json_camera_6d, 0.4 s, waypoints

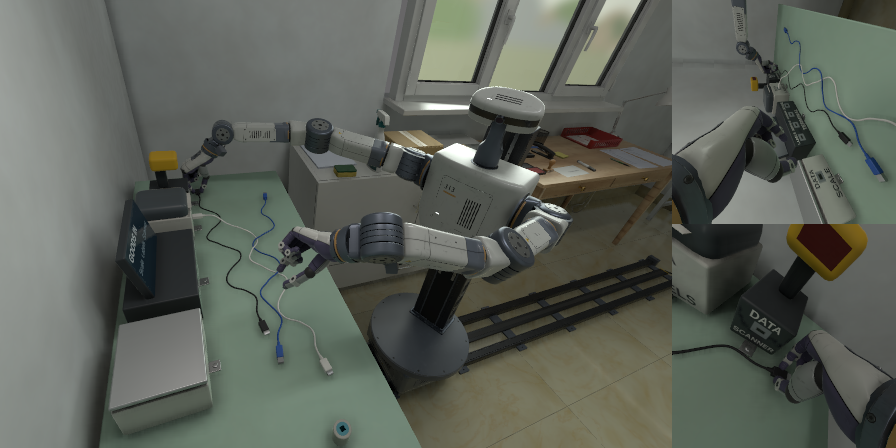R -482 -118 1145, -10 84 54, -92 13 -37, 3, tips 15 34 123, 16 59 124, 7 45 62, -10 42 57, -22 41 51. L -99 99 649, -73 66 15, 37 58 -72, 17, tips 15 -25 124, 15 -69 125, 6 -44 74, -10 -40 66, -22 -39 59. Base. Camera 638, 11 -81 -58
{"right": {"position": [-0.482, -0.118, 1.145], "rotation": [0.379, 0.533, -0.757, -0.920, 0.131, -0.369], "gripper": 0.003, "thumb": [0.015, 0.034, 0.123], "index": [0.016, 0.059, 0.124], "middle": [0.007, 0.045, 0.062], "ring": [-0.010, 0.042, 0.057], "little": [-0.022, 0.041, 0.051]}, "left": {"position": [-0.099, 0.099, 0.649], "rotation": [0.569, 0.473, 0.672, 0.372, 0.581, -0.724], "gripper": 0.017, "thumb": [0.015, -0.025, 0.124], "index": [0.015, -0.069, 0.125], "middle": [0.006, -0.044, 0.074], "ring": [-0.010, -0.040, 0.066], "little": [-0.022, -0.039, 0.059]}, "base": [0.000, 0.000, 0.000]}

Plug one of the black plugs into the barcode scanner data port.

{"right": {"position": [-0.450, -0.129, 1.149], "rotation": [0.476, 0.518, -0.710, -0.875, 0.197, -0.443], "gripper": 0.000, "thumb": [0.017, 0.048, 0.118], "index": [0.018, 0.046, 0.119], "middle": [0.007, 0.045, 0.062], "ring": [-0.010, 0.042, 0.056], "little": [-0.022, 0.042, 0.050]}, "left": {"position": [-0.100, 0.100, 0.649], "rotation": [0.569, 0.473, 0.672, 0.372, 0.581, -0.724], "gripper": 0.017, "thumb": [0.015, -0.025, 0.124], "index": [0.015, -0.069, 0.125], "middle": [0.006, -0.044, 0.074], "ring": [-0.010, -0.041, 0.066], "little": [-0.021, -0.039, 0.060]}, "base": [0.000, 0.000, 0.000]}
